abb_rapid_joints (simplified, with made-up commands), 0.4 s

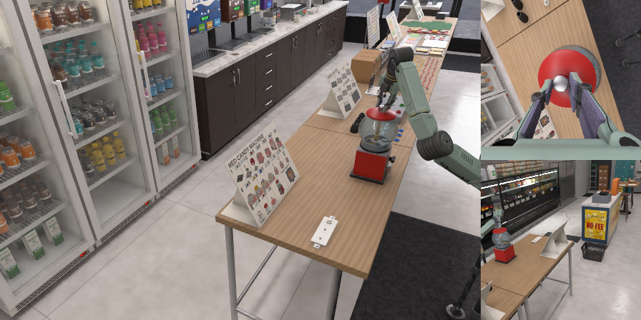R joints -44 120 50 70 62 116 64, 692 -43 365, 16 -28 -95, -89 37 -26, 29. Torso joints 567. Base. Camera 503 1503 998, 43 -73 -53, -87 -50 -3
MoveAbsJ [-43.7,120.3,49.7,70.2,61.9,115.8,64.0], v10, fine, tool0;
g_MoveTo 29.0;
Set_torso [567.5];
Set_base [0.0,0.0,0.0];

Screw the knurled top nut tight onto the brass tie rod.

MoveAbsJ [-43.6,119.8,49.1,70.9,62.5,116.0,67.7], v10, fine, tool0;
g_MoveTo 42.1;
Set_base [0.1,-0.1,0.0];
